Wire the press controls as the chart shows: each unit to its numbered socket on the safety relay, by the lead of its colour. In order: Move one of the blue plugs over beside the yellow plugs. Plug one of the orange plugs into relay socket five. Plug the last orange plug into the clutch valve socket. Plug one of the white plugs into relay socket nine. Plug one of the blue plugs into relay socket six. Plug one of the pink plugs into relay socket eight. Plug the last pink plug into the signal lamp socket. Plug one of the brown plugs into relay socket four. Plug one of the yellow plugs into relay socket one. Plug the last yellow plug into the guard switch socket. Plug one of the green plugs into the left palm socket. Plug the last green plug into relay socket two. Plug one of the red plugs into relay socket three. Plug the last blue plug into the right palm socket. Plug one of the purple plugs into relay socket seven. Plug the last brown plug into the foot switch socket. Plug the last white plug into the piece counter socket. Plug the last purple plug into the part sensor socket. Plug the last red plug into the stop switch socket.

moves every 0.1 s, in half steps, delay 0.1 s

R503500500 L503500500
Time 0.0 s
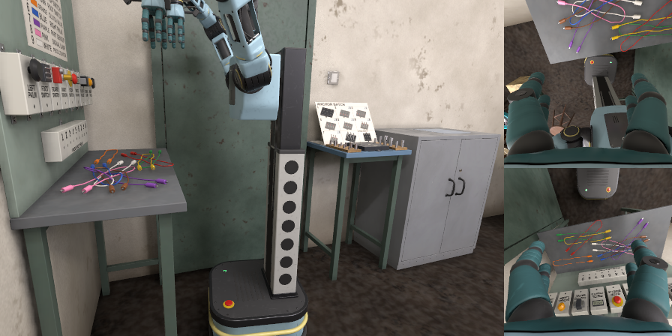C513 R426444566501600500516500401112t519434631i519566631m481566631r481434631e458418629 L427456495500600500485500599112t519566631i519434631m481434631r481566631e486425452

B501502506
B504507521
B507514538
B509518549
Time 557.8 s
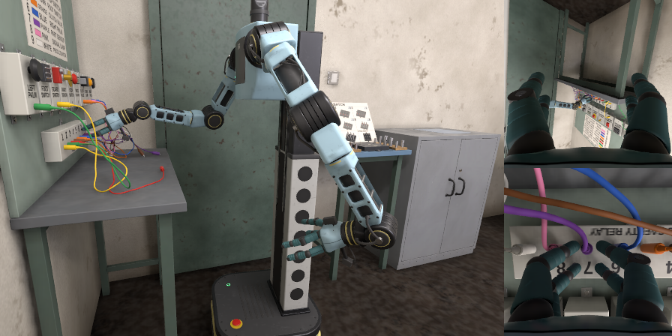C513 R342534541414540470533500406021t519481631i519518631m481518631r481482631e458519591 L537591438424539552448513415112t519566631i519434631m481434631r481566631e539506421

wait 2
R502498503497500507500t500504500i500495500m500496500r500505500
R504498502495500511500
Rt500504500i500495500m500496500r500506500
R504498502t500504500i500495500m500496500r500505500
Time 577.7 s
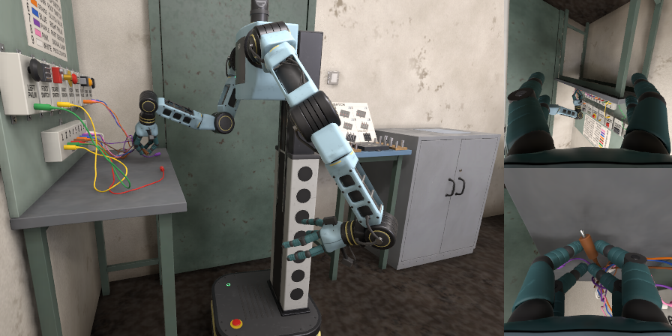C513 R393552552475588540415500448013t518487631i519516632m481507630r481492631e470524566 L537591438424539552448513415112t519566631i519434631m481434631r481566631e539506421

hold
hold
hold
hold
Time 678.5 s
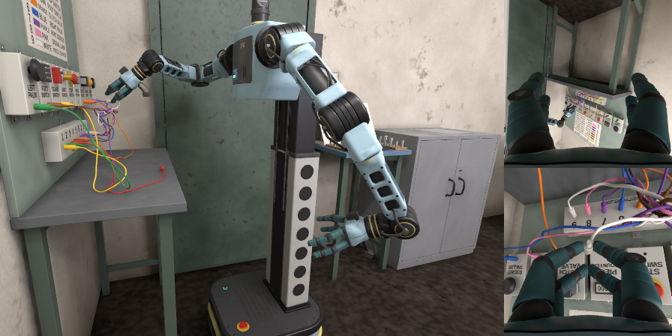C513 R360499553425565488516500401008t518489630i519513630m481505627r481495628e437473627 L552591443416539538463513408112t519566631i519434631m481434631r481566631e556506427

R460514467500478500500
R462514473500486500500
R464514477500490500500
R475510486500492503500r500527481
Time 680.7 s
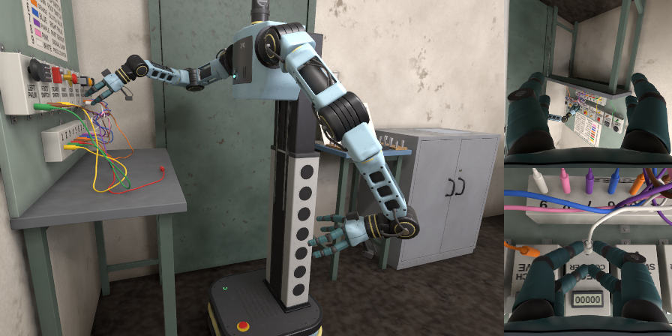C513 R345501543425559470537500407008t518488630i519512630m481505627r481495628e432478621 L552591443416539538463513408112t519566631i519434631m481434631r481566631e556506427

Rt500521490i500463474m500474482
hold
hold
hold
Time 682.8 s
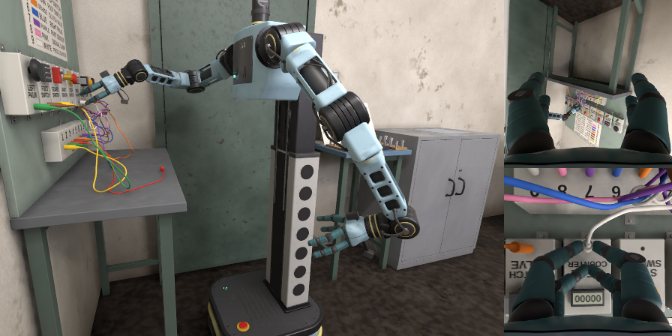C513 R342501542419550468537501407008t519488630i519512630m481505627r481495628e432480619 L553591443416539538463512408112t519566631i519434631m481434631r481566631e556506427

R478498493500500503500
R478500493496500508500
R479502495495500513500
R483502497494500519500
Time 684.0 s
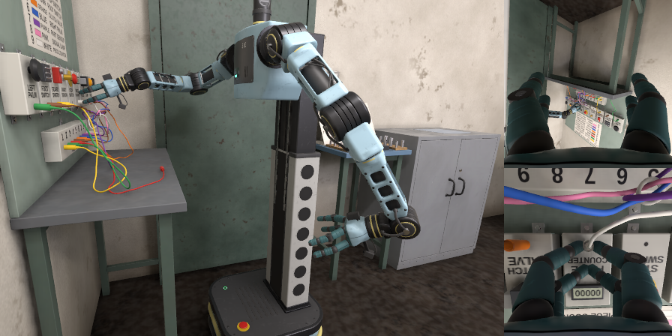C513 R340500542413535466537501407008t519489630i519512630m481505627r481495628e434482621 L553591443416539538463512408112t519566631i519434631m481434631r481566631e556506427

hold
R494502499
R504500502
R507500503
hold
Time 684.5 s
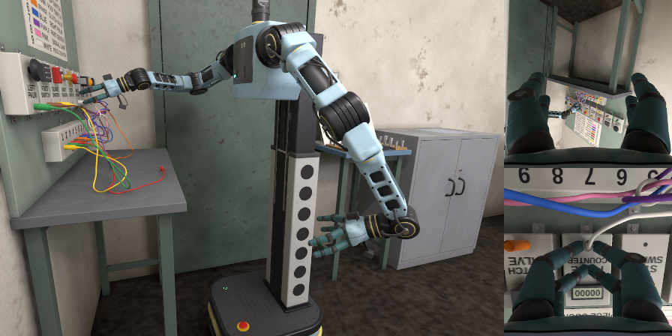C513 R341500542413535466537501407008t519489630i519512630m481505627r481495628e435482621 L552591443416539538464512408112t519566631i519434631m481434631r481566631e556506427

hold
hold
Rt500519490i500471483m500478486r500522486
R503498500t500507497i500489495m500492496r500508496
Rt500499500i500501500m500501500r500499500
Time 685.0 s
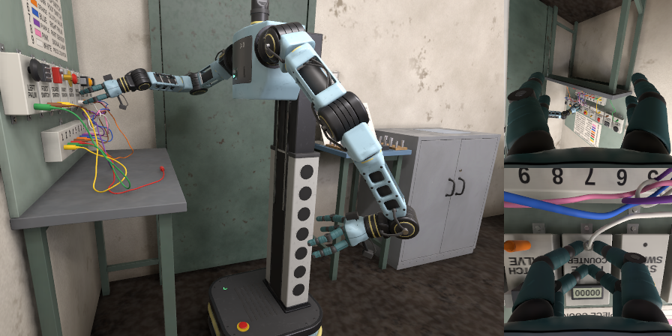C513 R341500542412534465537501407008t519488630i519513630m481505628r481495628e435482622 L552591443416539538464513408112t519566631i519434631m481434631r481566631e556506427

R501498502t500497500i500503500m500503500r500497500
Rt500495500i500504500m500505500r500495500
Rt500492501i500507500m500510502r500490502
Rm500511502r500489502
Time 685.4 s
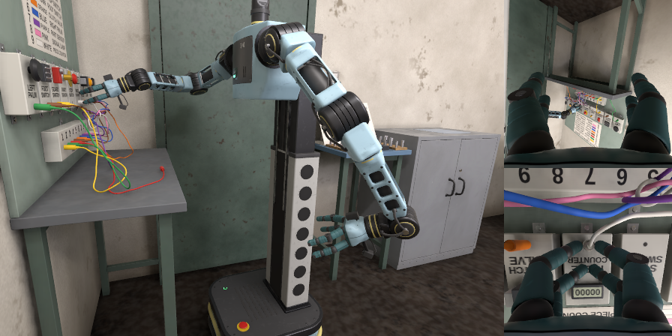C513 R341500542412534465537501407016t519484630i519517631m481509628r481491628e435482622 L552591443416539538463513408112t519566631i519434631m481434631r481566631e556506427

Rt499496501i500504500m500509502r500490502
Ri500501500m500506501
Rm500504501r500496501
hold
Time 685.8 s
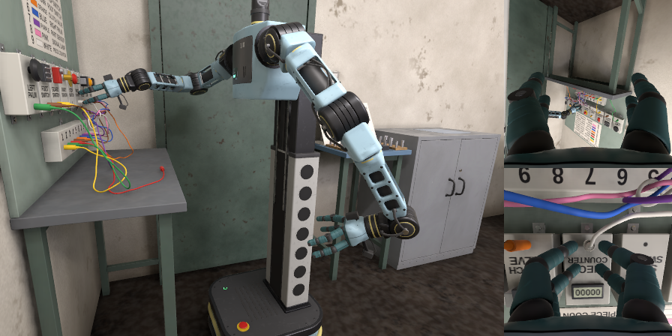C513 R341500542412534465537501407026t518479631i519521631m481519630r481481630e435482622 L552591443416539538463513408112t519566631i519434631m481434631r481566631e556506427

hold
R503498500
R513494505503504493500
R527488510504506485500
R539478514507506478500
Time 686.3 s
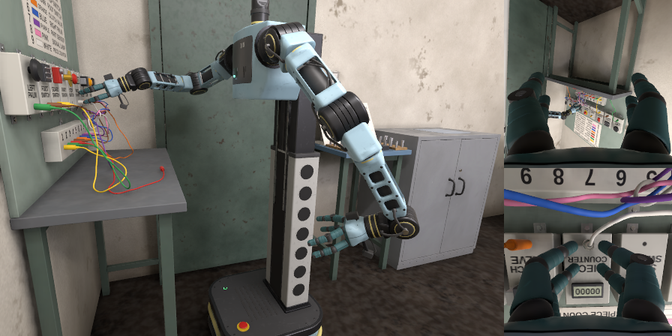C513 R342500542413536467536501407026t518479631i519521631m481521631r481480631e435482622 L552591443416539538463513408112t519566631i519434631m481434631r481566631e556506427

R549470517508504473500
R562464522511502468500
R576462527513500464500
R586462532514500461500
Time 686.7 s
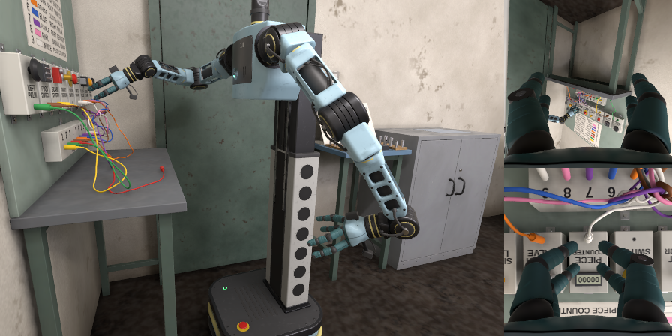C513 R351495546419552471534500406026t518479631i519521631m481521631r481480631e436476625 L552591443416539538463513408112t519566631i519434631m481434631r481566631e556506427

R586464532514498461500
R561476523510498473500
R531488512507498485500
R510496503503500493500
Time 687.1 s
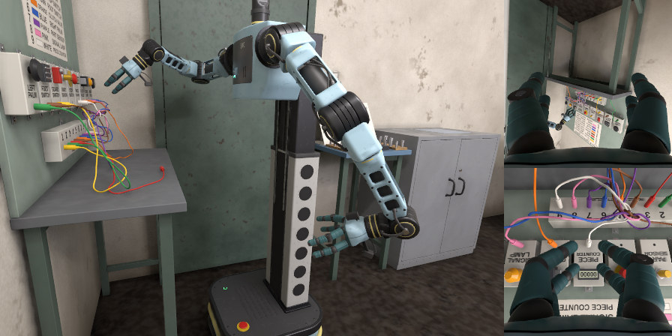C513 R365490550431568475534500406026t518479631i519521631m481521631r481480631e439469629 L553591443416539538463512408112t519566631i519434631m481434631r481566631e556506427

hold
hold
R534522489525480504500
R569544476550460509500
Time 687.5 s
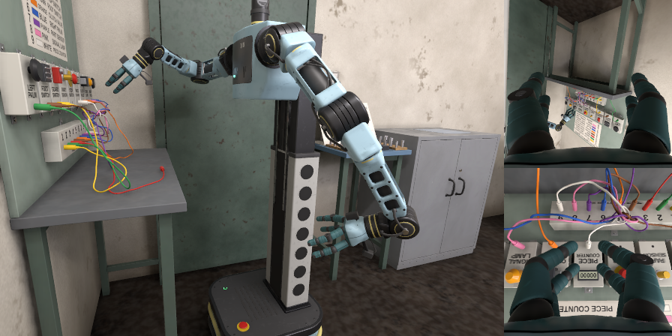C513 R365490550432570476535501406026t518479631i519521631m481521631r481480631e438468629 L552591443416539538463513408112t519566631i519434631m481434631r481566631e556506427

R592558467567444512500
R594562463571440514500
R588566458572440512500
R579570452571440511500
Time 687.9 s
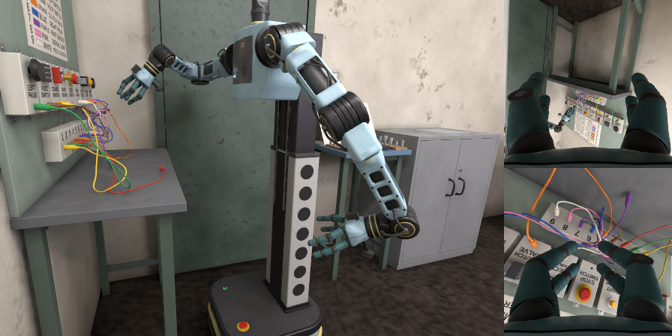C513 R380500545434573482561538431026t518479631i519521631m481521631r481480631e438470628 L552591443416539538463512408112t519566631i519434631m481434631r481566631e556506427

R566572444569438505500
R553574436570436499500
R541576430571436496500
R533580425571436496500
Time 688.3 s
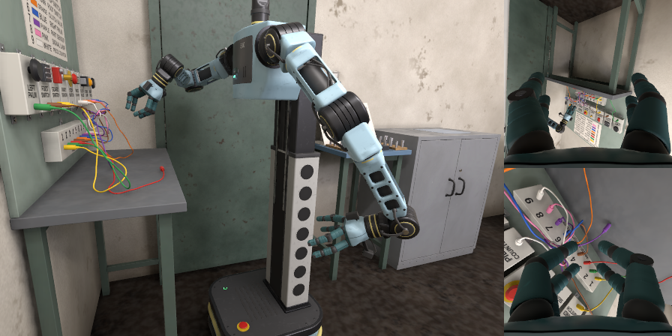C513 R392513534437577490577560481026t518479631i519521631m481521631r481480631e430479618 L552591443416539538463512408112t519566631i519434631m481434631r481566631e556506427

R528580422568436496500e454530393
R525582421568436496500e460522391
R518582431568436496500
R507580444569436493500
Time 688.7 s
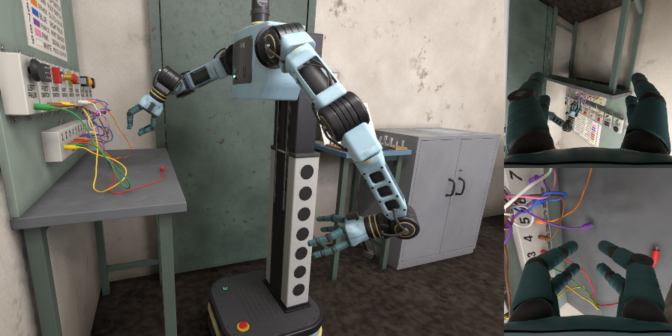C513 R396528521441581501575554537026t518479631i519521631m481521631r481479631e422485599 L552591443416539538463513408112t519566631i519434631m481434631r481566631e556506427

R491576467567436487500
R474570487567438480500
R459568507566440475500
R448566517566440473500
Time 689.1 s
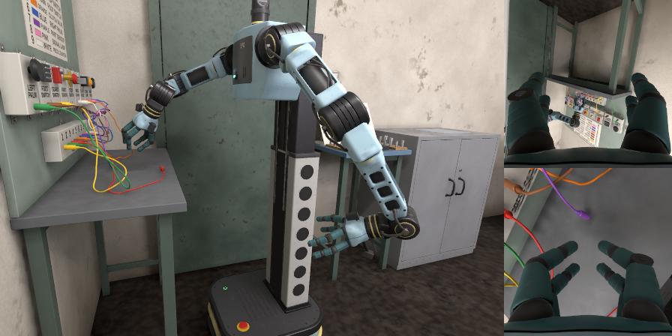C513 R394542515446583514554523581026t518479631i519521631m481521631r481479631e419486584 L552591443416539538463513408112t519566631i519434631m481434631r481566631e556506427

R445566522566440473500
R446564524562444473500
R461542518542462483500
R481520511
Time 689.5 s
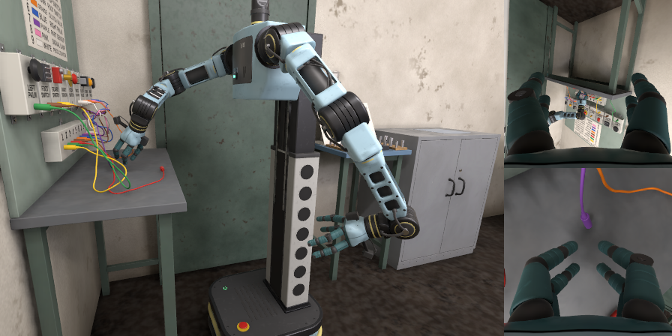C513 R385554518452582530523479595026t518479631i519521631m481521631r481479631e417484575 L552591443416539538463513408112t519566631i519434631m481434631r481566631e556506427

R497504507503494498500
hold
hold
R487506506
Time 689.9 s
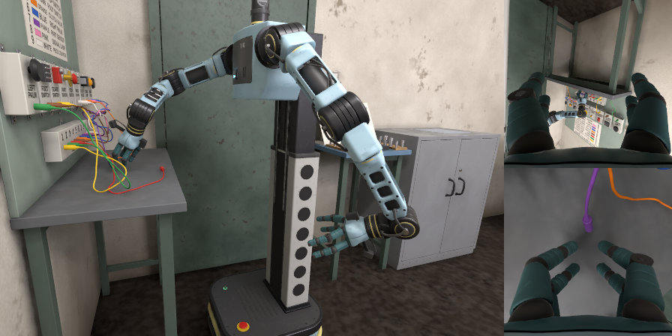C513 R384555519452582531517474595026t518479631i519521631m481521631r481479631e417484574 L552591443416539538463513408112t519566631i519434631m481434631r481566631e556506427

R474514508500502503500
R468518513500504503500
R468518513500504503500
R472514512500504503500
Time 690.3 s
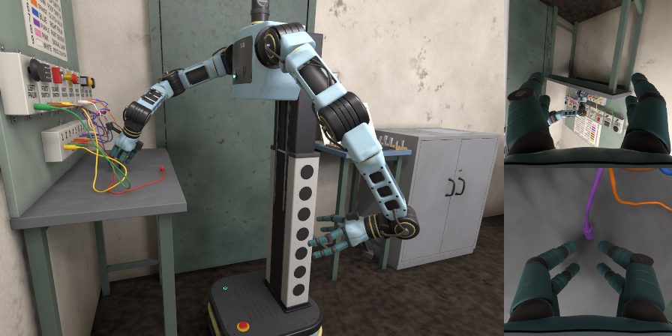C513 R379558520452582532519474595026t518479631i519521631m481521631r481479631e418485573 L552591443416539538463513408112t519566631i519434631m481434631r481566631e556506427

R475510510
R479506508
R481504508e496490498
R487502506
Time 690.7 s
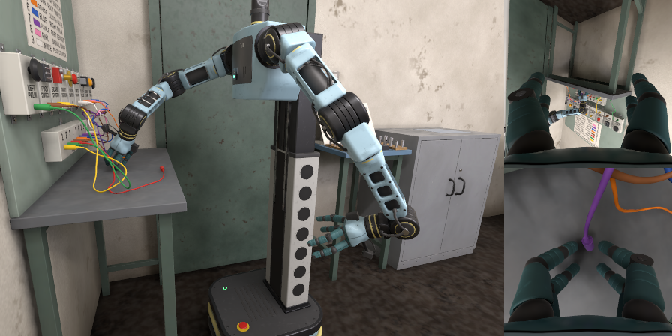C513 R374560522451581532520475595026t518479631i519521631m481521631r481480631e418485572 L552591443416539538463513408112t519566631i519434631m481434631r481566631e556506427

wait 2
Rr500499501
Rr500498501
Rt500506500i500495500m500495500r500504501
Rt500504499i500497499m500497499r500503499
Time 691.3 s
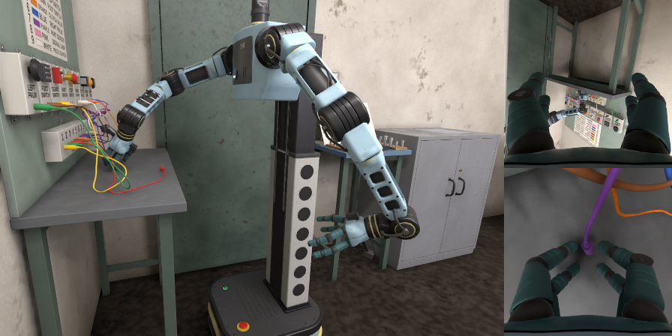C513 R374560522451581532520475595026t518479631i519521631m481521631r481480631e417484572 L552591443416539538463513408112t519566631i519434631m481434631r481566631e556506427

Rt500511496i500484494m500484494r500516494
Rt500519491i500470486m500471486r500530485
Rt500524487i500464478m500464478r500536477
Ri500468480m500474483r500526483
